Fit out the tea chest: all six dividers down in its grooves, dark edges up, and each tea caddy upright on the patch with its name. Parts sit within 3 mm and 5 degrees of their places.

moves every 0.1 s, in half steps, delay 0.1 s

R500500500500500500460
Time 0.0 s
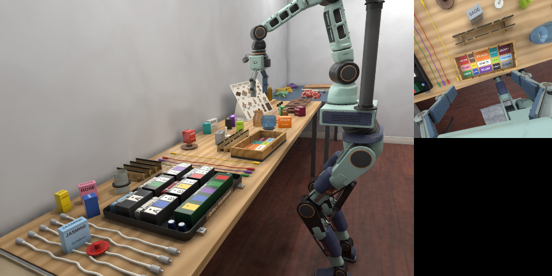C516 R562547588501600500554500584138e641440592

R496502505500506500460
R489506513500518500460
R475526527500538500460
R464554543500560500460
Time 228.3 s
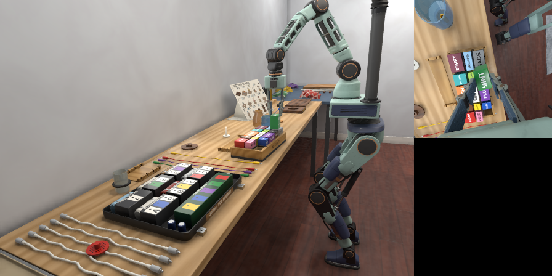C516 R583572599501600501589500455039e642450636

R425500387497510502500
R424500390497508502500
R428500399500508503500
R435500411500506503500
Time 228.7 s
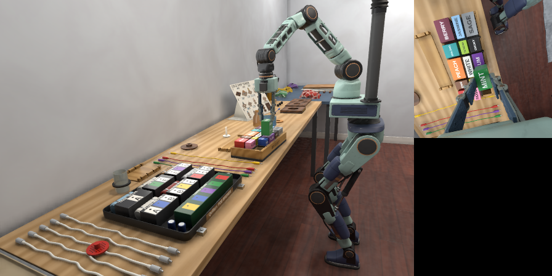C516 R567572574502600501586499449039e625462624

R452502436500504503500
R469502463
R485500486498502501500
hold
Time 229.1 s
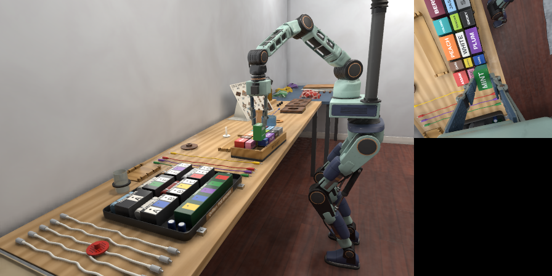C516 R556573560501600501584500446039e617472613

R501500502498500501500
R500500500
hold
R500502500
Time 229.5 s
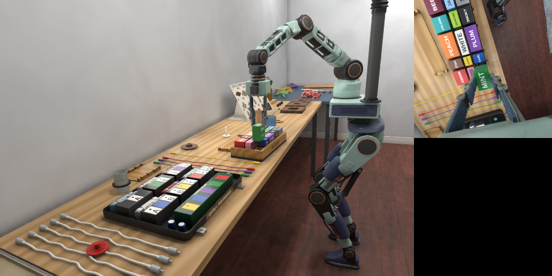C516 R555573559500600500584500446039e617472613

R501514502502500499500
R501530502
R500544500502500499500
R500550500e492518481
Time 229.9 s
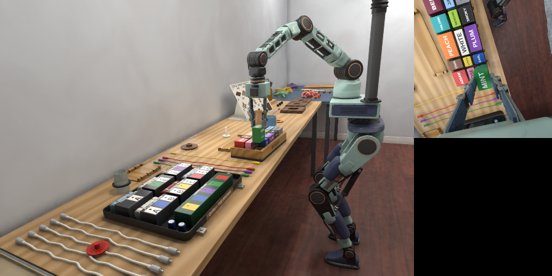C516 R555576559501600501584500446039e616474612

R500546500e497512478
R500540500e497510485
R502536499e493512490
R500532500e496512488
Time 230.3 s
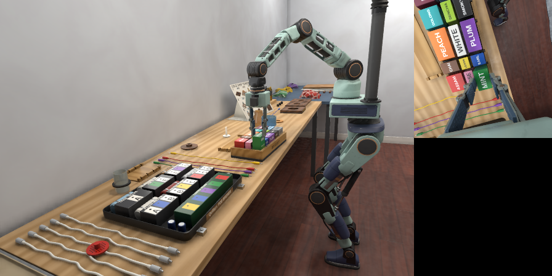C516 R555586559501600501584499446039e615477609

R500522500e500506486
R500514500500500500511e502502489
R500506500e501500494
Re500500497
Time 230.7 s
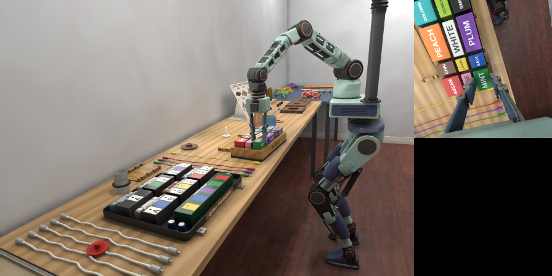C516 R555591559501600501584499446042e614479606

hold
R500496500500500500540
R501482502500500500540
R503464508500500500540
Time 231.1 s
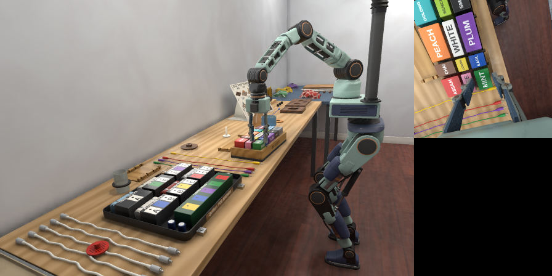C516 R555591559501600501584500446056e614478606

R507434527500500500540
R509408547500500500540
R511394554500500500540
R511398546500500497529
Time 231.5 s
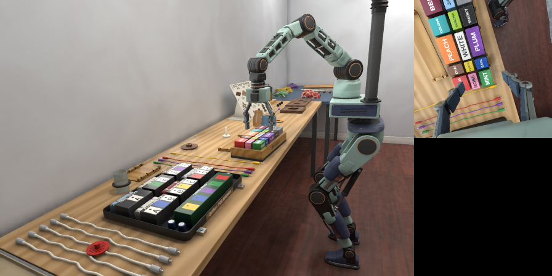C516 R556578565501600501584500446110e620470610

R506420525
R501446509
R500474500
hold
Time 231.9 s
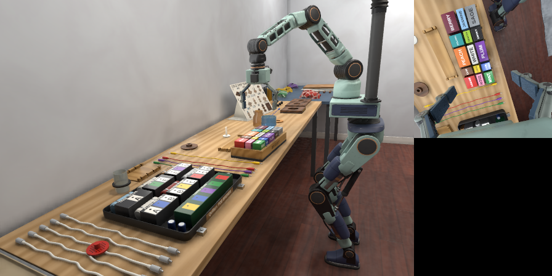C516 R558560571502600501584499446138e627461615

hold
hold
hold
hold
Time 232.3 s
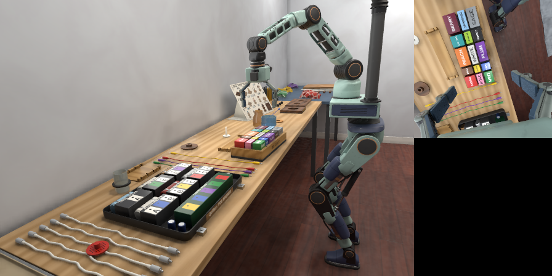C516 R558559571502600501584499446138e627461615

hold
hold
hold
hold
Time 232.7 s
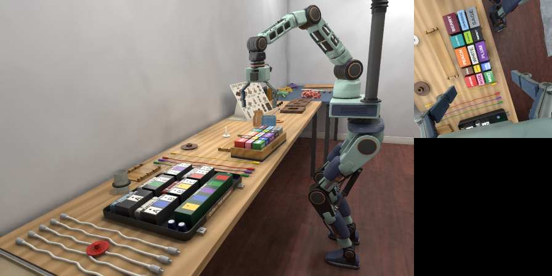C516 R558559571502600501584499446138e627461615

hold
hold
hold
hold
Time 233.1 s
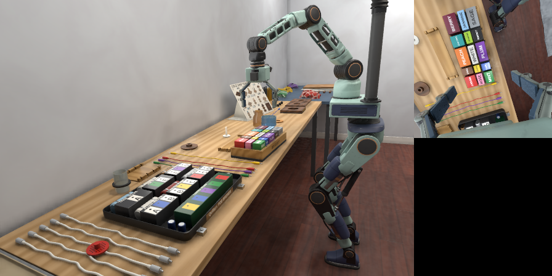C516 R558559571502600501584499446138e627461615

done
